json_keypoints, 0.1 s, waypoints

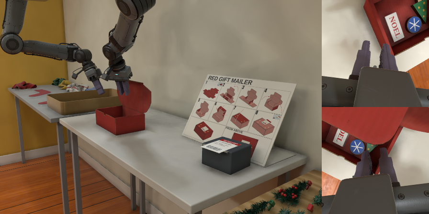R 336 -101 191, 36 28 -89, 57 -82 -2, 17. L 336 155 158, 27 -37 -89, -58 -80 16, 20. Base. Camera -269 -1239 392, 57 80 -21, 82 -58 0
{"right": {"points": [292.9, -134.6, 298.1, 325.7, -86.2, 191.7, 346.9, -116.5, 190.9]}, "left": {"points": [303.7, 200.0, 264.1, 324.4, 139.0, 160.8, 347.4, 171.0, 154.3]}, "base": [0.0, 0.0, 0.000]}

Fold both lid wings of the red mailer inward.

{"right": {"points": [297.3, -190.8, 300.8, 321.0, -130.9, 197.3, 351.9, -159.4, 196.5]}, "left": {"points": [312.1, 220.5, 277.4, 326.8, 157.0, 174.3, 359.3, 186.3, 170.2]}, "base": [0.0, -0.1, 0.000]}
